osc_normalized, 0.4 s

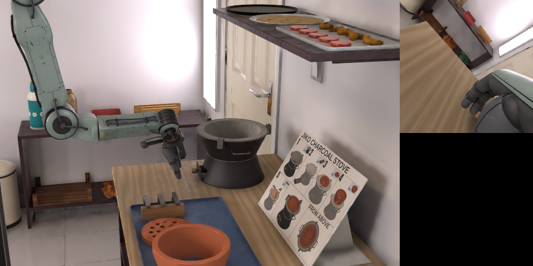R 540 136 76, 26 -3 -96, 16 99 2, 66, tips 20 14 149, 30 98 150, 8 98 150, -13 48 80. Base. Camera 57 -1643 860, 29 90 -33, 95 -30 0

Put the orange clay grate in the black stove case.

[-0.104, -0.523, 0.184, 0.161, -0.073, -0.335, 0.22, 0.001, 0.056, 0.000, 0.000, -0.060, 0.000, 0.000, -0.055, 0.000, 0.000, 0.000, 0.000, 0.000, 0.000, 0.000]
